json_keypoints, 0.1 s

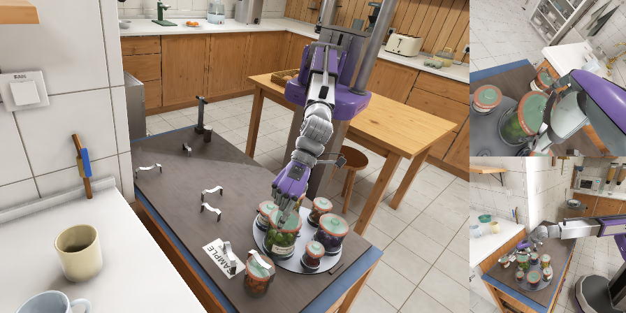R 804 315 150, 7 0 -100, 99 15 7, 60, tips 11 -7 122, 17 103 119, 7 33 70, -8 28 65, -17 31 57. Base. Camera 1367 521 674, -69 -49 -54, -63 77 11
{"arm": {"points": [795.7, 315.7, 269.6, 765.2, 309.5, 147.1, 843.7, 321.3, 152.8], "thumb": [11.1, -6.9, 122.2], "index": [17.2, 102.5, 119.0], "middle": [6.8, 32.7, 70.3], "ring": [-8.2, 28.2, 65.3], "little": [-17.0, 30.9, 56.7]}, "base": [0.0, 0.0, 0.000]}

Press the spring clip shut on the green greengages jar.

{"arm": {"points": [794.9, 314.6, 252.1, 771.7, 309.6, 130.1, 835.4, 319.1, 134.7], "thumb": [13.2, 28.7, 121.9], "index": [16.7, 72.6, 123.1], "middle": [6.8, 32.8, 70.3], "ring": [-8.3, 28.3, 63.9], "little": [-16.6, 30.9, 57.3]}}
